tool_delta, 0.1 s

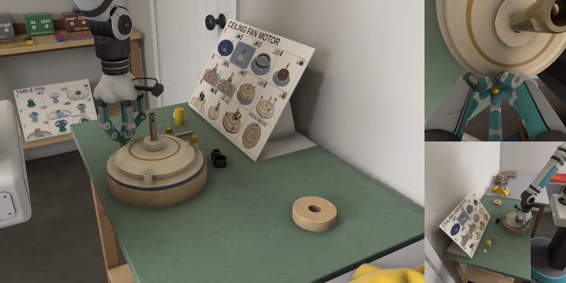R -213 420 856, -1 100 -2, -96 -1 -30, 13, tips 0 -13 146, 13 -4 146, 9 12 146, -8 13 146, -14 -4 146. Base. Camera 511, -1 46 89, 100 1 0

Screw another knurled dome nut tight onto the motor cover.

R501500500499498555487t500506497i491503495m492493494r507491494l510504494 B500500500
